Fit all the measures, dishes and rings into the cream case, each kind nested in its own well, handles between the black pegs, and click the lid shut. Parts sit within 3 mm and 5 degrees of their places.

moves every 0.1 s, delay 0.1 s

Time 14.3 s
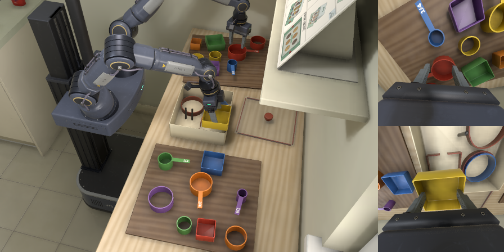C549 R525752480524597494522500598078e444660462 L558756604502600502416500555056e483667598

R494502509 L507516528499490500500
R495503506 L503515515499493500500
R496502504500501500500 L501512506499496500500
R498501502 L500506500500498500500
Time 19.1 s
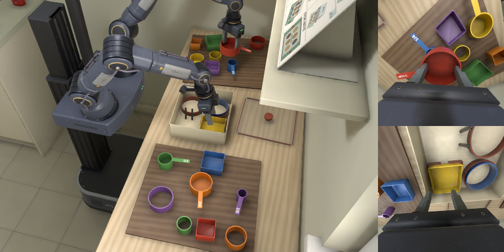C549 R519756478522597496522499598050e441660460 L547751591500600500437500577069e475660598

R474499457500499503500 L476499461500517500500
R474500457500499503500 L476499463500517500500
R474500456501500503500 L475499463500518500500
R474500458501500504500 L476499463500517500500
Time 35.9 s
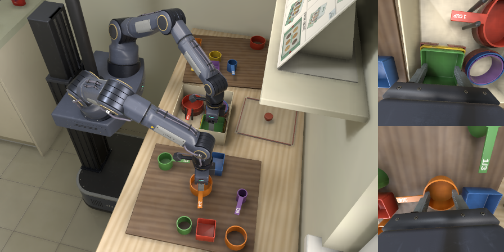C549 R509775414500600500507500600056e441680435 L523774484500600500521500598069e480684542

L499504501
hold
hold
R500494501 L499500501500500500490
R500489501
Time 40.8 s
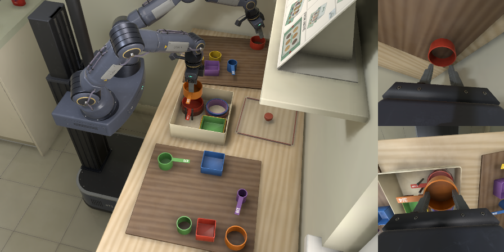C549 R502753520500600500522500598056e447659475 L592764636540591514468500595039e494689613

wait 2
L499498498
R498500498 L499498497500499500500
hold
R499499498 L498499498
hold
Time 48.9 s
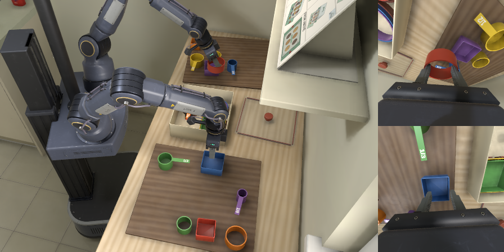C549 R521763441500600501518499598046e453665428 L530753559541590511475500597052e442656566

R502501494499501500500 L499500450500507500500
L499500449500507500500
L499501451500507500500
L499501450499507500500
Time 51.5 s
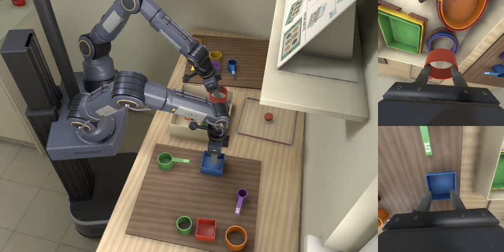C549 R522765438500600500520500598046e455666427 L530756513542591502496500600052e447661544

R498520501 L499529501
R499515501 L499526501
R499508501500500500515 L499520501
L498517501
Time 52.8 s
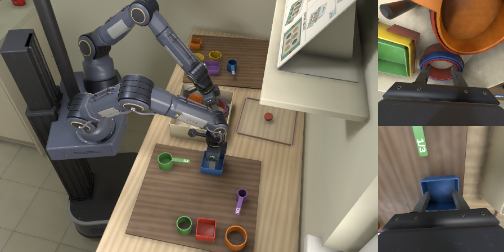C549 R521775438500600500520500598058e459669427 L530777513542591501496501600052e455670539

R499488501
R499487501 L499499501
R499484501 L499495500
R499479501 L499490500
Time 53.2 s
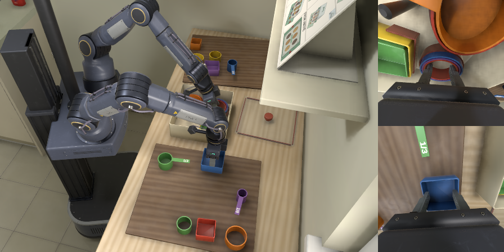C549 R521770438500600500519500598058e457668428 L530777513542591501496501600042e455670539

R499477502 L499480501
R499476503 L499470501500500500487
R499476506 L498462503500500501500
R499477510 L497459508500501503500
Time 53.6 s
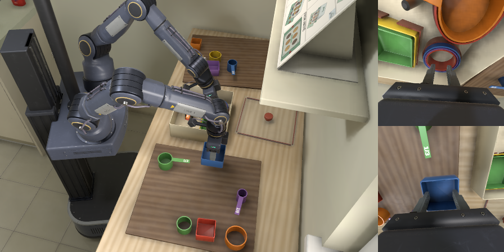C549 R521760439500600500520500598058e453664428 L530767513541591501496501600029e452666542

R499480514 L494468522500500504500
R500483517500501500500 L490481535500500505500
R500488521 L488492543500500506500
R500493525 L487498544499500506500
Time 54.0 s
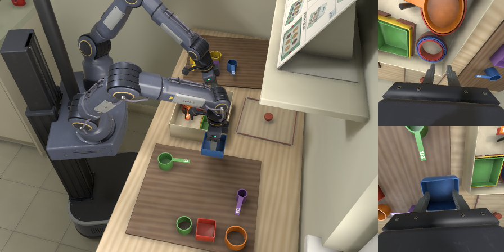C549 R521753444500600500520500598058e451661431 L528756522537593501496500600029e447660552

R500496526 L487499545499500506500
R499497526e505502507 L487499545500500506500
R499498527e506503507 L487499544500501506500
R499499526500501500500 L487499544500500506500
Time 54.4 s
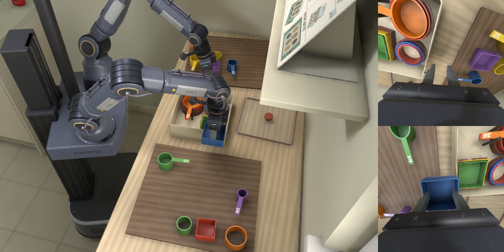C549 R522751455500600500520500598058e452661434 L523755541528596500497501600029e444657566

R500498527 L487500546500500507500
R500499526 L487500545500500507500
R500500526 L487499544500500506500
R500500526 L487499544500500506500
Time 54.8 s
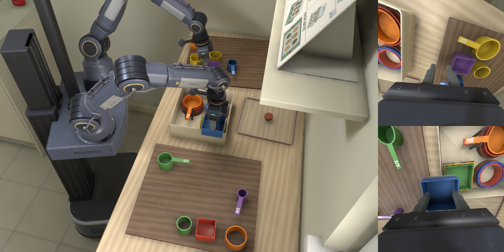C549 R522751468500600500521500598058e455661439 L517755563517598500497501600029e441657577

R500500524 L487499545500500506500
R500500520 L487501544500500506500
R499501519 L487503544501500506500
R499501517 L488506541501501506500
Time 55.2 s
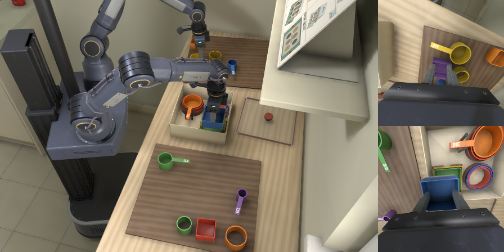C549 R522751477500600500521500598058e458662444 L512756581509600499497501600029e439658586

R500502513500501499500 L490512535500500505500
R500502508 L493516524500500504500
R499503505 L495515513500500503500
R499502504 L498511504
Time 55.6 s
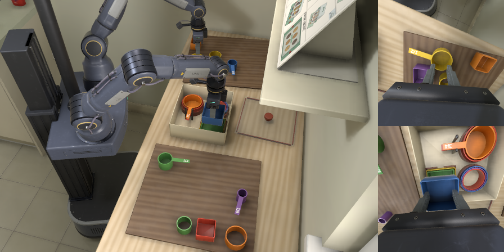C549 R523753483501600500522500598058e459663447 L508762596501600499498501600029e440661591

R498501502 L499506500
hold
hold
hold
L499499500
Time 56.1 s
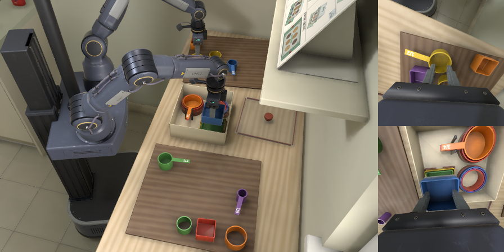C549 R522753484501600500522500598058e460663447 L508764597500600499498501600029e442663592

hold
R500499499 L499499499
L499499498
R499500499
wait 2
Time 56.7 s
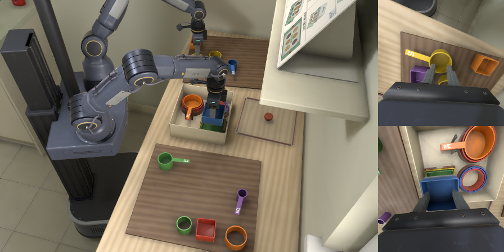C549 R523753484501600500522500598058e460663447 L508764597500600499498501600029e442663592

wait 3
R499508499 L499507499
R499518498501499500500 L499516498501501501500
R499525498 L499520498
R499526499500500500500 L499518498500500500500
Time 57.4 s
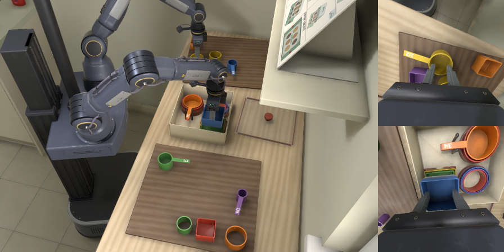C549 R523758484500600500522500598058e461665447 L508768596500600500498500600029e444664591

R499524500 L499514500
R499520500 L499508500500500500515
R499517500 L499503500
R499515500
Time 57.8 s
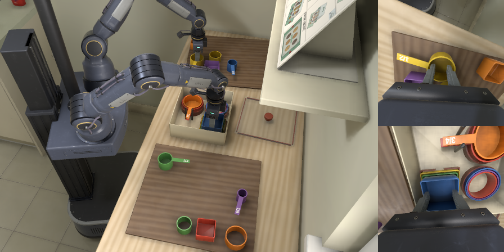C549 R523767484500600500521500598058e465668448 L508774596499600500498500600029e446667592

R499512500
R499509500
R499505499
R499501499
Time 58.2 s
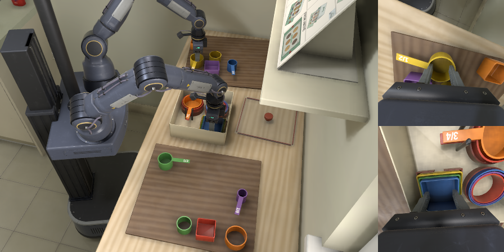C549 R523774484500600500521500598058e467671449 L508774596499600500498500600041e447667592

hold
hold
R499500499500500500490 L499494499
L499489499
L499485499
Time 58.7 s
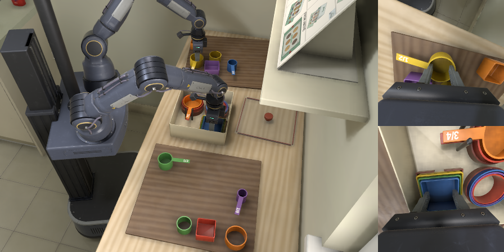C549 R523775484500600500522500598058e468671449 L508774596499600500498500600041e446667592

R499499500 L499482500
R499495500 L499477500
R499489500e498498495 L500474499
R499478500 L499472494
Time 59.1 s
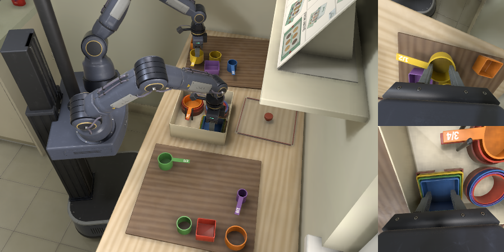C549 R523774484500600500522500598048e467671449 L508766596499600500498500600041e443664591

R500468498500500499481 L498472489
R500461490 L498475485
R501463479500500498500 L498480482500499500500
R504476465500500498500 L498486476
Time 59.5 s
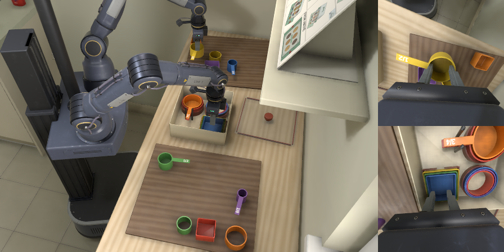C549 R523762482501600500522500598029e462666446 L508755592499600500498500600041e438659589

R505491455499499498500 L496492471
R506498449499499497500 L497496469
R506499449499500497500 L497497469
R506500451499500498500 L496498469
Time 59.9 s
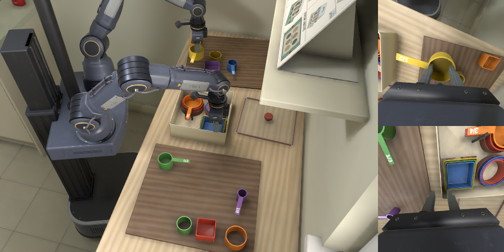C549 R525755464505600499521500598029e456662438 L507751580499600500498500600041e437656585

R506500451499500497500 L497499469
R506499451499500497500 L497500470
R506499450499499497500 L496500469
R506499451500499497500 L496499469
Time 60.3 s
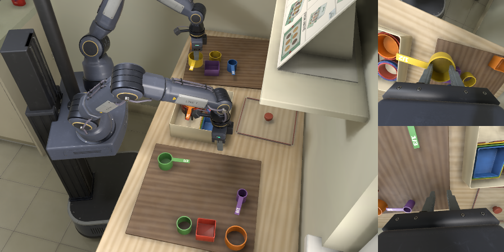C549 R528755442509600498521500598029e453663430 L506750567499600500498500600041e438655580

R506499450500500497500e497509481 L496499469
R505499451499500497500e498510482 L497499470
R505499452e500510484 L497499470
R506499450499500497500e502512484 L497499469500499499500
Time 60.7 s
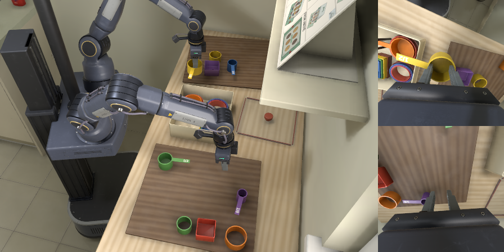C549 R531755420513599498520499598029e451666422 L504750553499600500498500600041e439655575

R506500451499500497500 L496500469
R506499451499499497500 L496500470
R506498450499499497500 L497499469499500500500
R506499451499500497500 L497500470
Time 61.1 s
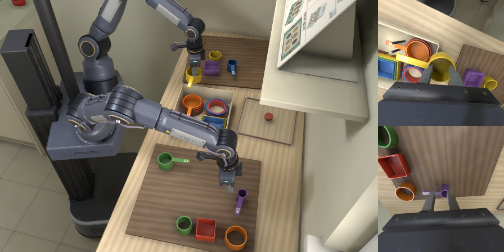C549 R534756400516599497519499598029e452672415 L503750541500600501497499600041e440655568

R506500453499500497500 L497500472
R505502451499500497500 L497501474
R505505453499500497500 L497501479
R505511461499500497500 L497503484
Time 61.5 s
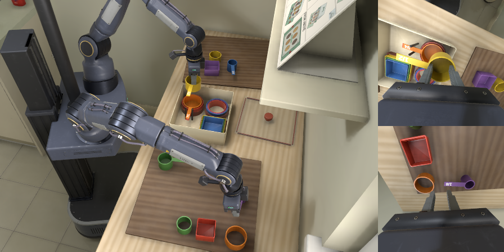C549 R537756376521598497518499598029e454681409 L502751526500600500497500600041e442656562

R503516473 L498503487
R501515486499500499500 L498503491
R500511494499500499500 L498503494
R499505499
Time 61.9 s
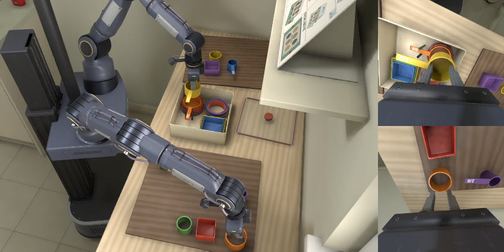C549 R538762363523597496518499598029e458693404 L502752520500600500497500600041e444657558

hold
hold
hold
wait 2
R499498503 L499499502
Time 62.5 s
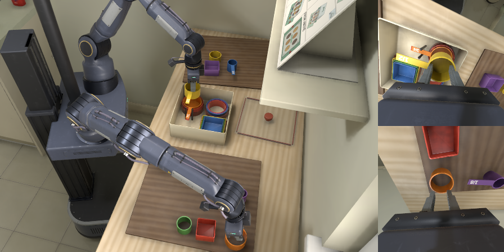C549 R539764362524597496518500598029e458693404 L502753519500600500497500600041e444657558

hold
hold
hold
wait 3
R496508503 L499508501
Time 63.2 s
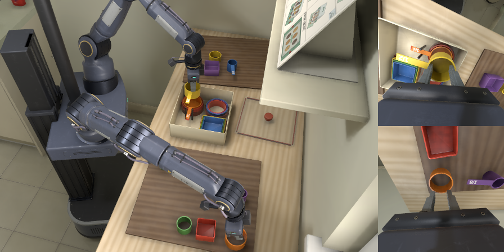C549 R539764362524597496518500598029e458693404 L502753519500600500497500600041e444657558

R494518504 L500518501
R496522502 L500524501501500501500
R498521501 L499526501
R498516501 L498524500
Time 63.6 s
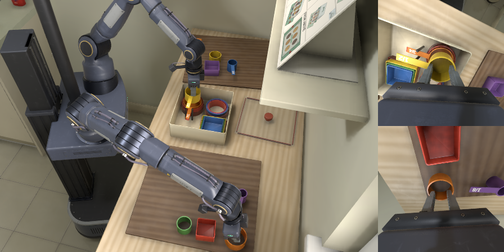C549 R537772363523597496518500598029e457693403 L502761519499600501497499600041e447660557

R498509501500500499516 L498520501
L499517501
R499499501 L499516501e509508500
L499513501
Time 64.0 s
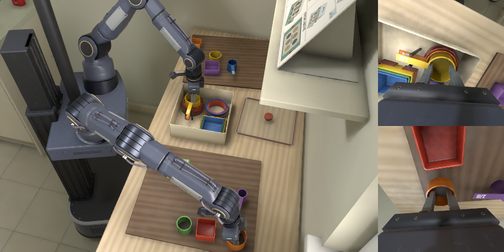C549 R537776363524597496518500598030e457695402 L502770519499600501497499600041e451663554

L499509501
R499499501 L499505500
hold
L499500501
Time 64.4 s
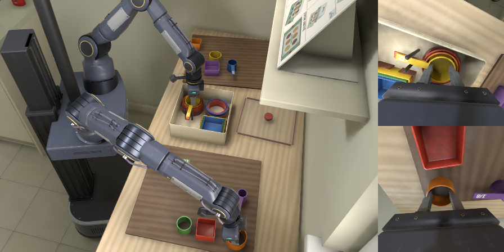C549 R537776363524597496518500598042e457695402 L502774519499600501497499600041e453665554

hold
R499498501 L499500501500500500490
R499491501
R499482501
R499469501
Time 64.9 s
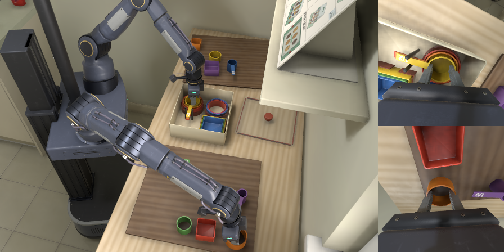C549 R537774363524597496518500598042e457695402 L502774519499600501497499600041e453665555

R499460503
R498456511500498500500 L499495501
R497459522500496500500 L499489501
R497471536500495500500e489473510 L499478500
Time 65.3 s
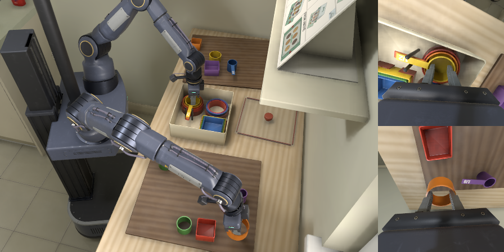C549 R537757366524597496516500599042e455687405 L502773519499600501497499600031e453665555

R496487546500495501500e489475511 L499469502500500500506
R496495551500495500500e491477513 L503463511
R496498553500496500500e492479514 L508464522500501499500
R496499552500496500500 L512477535
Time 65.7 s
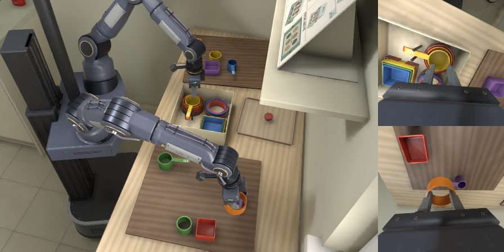C549 R536752386524597498509500600042e450675410 L503759522499600501497499600031e448660558

R497499552500495500500 L516491543500502500500
R496499551500495500500 L518499547
R496498552500496500500 L518500547500502500500
R496498552500496500500 L518499548
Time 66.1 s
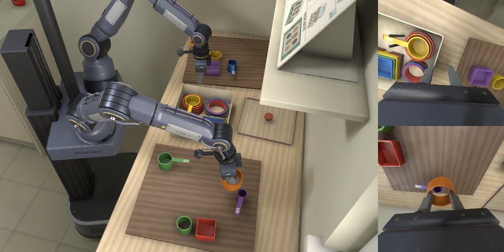C549 R535752409524597499502500600042e448667417 L511755541500600501499499600037e447660567

R496499552501495500500 L517499548500501500500
R496499551501495500500 L517500547500502500500
R496499550500496500500 L518500546
R496499552500496500500 L518502548500501499500
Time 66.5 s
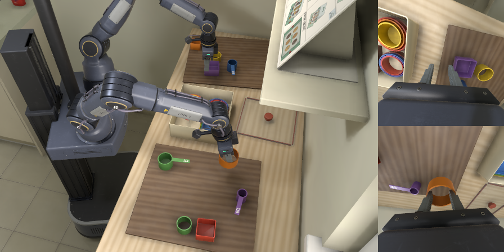C549 R534752431525597501495500600042e448663423 L519755561499600500502500600037e449663576

R496499552500495500500 L517506546500501499500
R496499551500495500500 L513512536500502500500
R496499552500495500500 L510516528
R496499552501495500500e511502515 L505516515
